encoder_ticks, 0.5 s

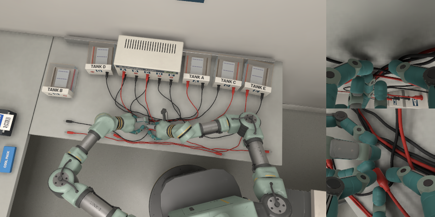R joints 62 15 -83 109 61 -70 -127, 471 138 20, 33 61 -72, -35 -63 -70, 17, tips 0 -15 147, 16 7 147, -15 6 147. L joints 84 51 -104 94 137 -55 -110, 509 166 23, 2 -64 -77, 86 40 -32, 25, tips 0 20 146, 17 -10 146, -18 -10 147. Torso joints 306. Base. Camera 250 121 1242, 24 -5 -97, -22 -97 0
2759,2222,1107,3286,2741,1252,604,17,0,-15,147,16,7,147,-15,6,147,3004,2623,862,3115,3604,1426,794,25,0,20,146,17,-10,146,-18,-10,147,306,0,0,2048

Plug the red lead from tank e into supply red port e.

2752,2221,1106,3282,2731,1253,608,0,0,-9,146,9,5,146,-7,4,146,3002,2621,863,3112,3605,1426,792,26,0,20,147,19,-10,147,-18,-10,146,306,0,0,2048
